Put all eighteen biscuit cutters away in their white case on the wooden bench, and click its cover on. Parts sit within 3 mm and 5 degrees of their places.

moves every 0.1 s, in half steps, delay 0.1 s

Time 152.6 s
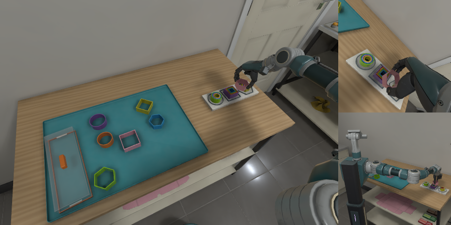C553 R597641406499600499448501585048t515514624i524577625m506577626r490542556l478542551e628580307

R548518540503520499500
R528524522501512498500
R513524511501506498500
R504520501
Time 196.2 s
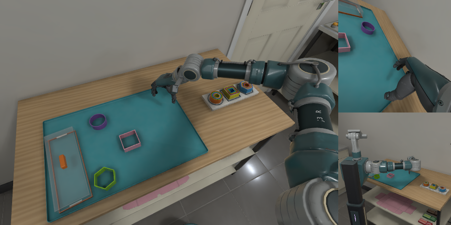C553 R492645376500600500411500545079t515500624i524594625m507594625r490541566l479539559e589576336

R390498462500482500500e413500525
R391496460500482500500e409500519
R390498462502480501500e406500514
R388498462501480503500
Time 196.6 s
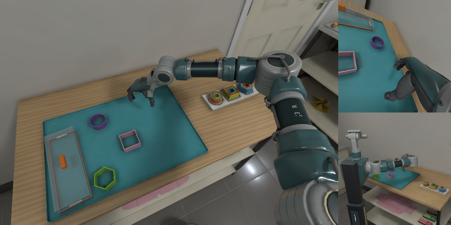C553 R469645369501600500405501532079t515500624i524594625m507594625r490541566l479539559e569576340

R389498460499482502500
R391498460500482500500
R390496462502480501500
R390498462502480501500
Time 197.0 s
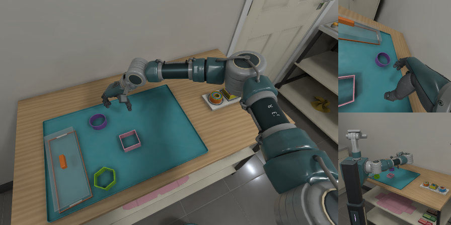C553 R445645361501600500402501519079t515500624i524594625m507594625r490541566l479539559e548579340

R400502464500484500500e403516475
R419512470499486502500e418518474
R446520479501490503500
R472528488
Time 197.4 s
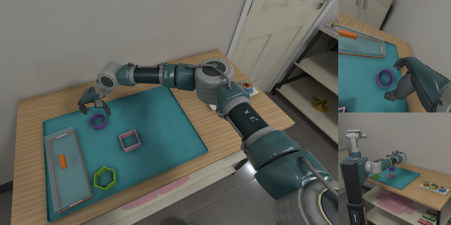C553 R428648355500600500400500508079t515500624i524594625m507594625r490541566l479539559e530582335

R489524494
R497516497
R499508496
hold
